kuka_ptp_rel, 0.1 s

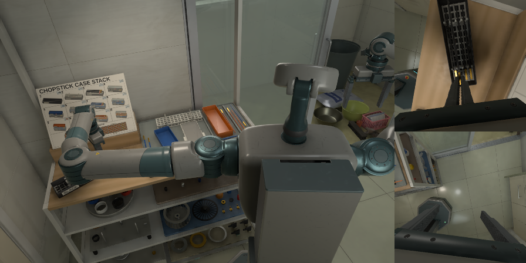R joints 133 65 -112 117 -67 98 -130, 469 -377 278, 0 0 -100, 0 -100 0, 128. L joints 95 100 -97 85 -90 88 120, 350 785 68, 0 -1 -100, 71 70 -1, 6. Torso joints 651. Base. Camera -570 186 951, 78 11 -61, 8 -99 -7

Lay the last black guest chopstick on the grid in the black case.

L: PTP_REL {A1 -0.09, A2 -0.04, A3 -0.04, A4 -0.04, A5 0.03, A6 -0.13, A7 0.00}
L: GRIP(0.1)
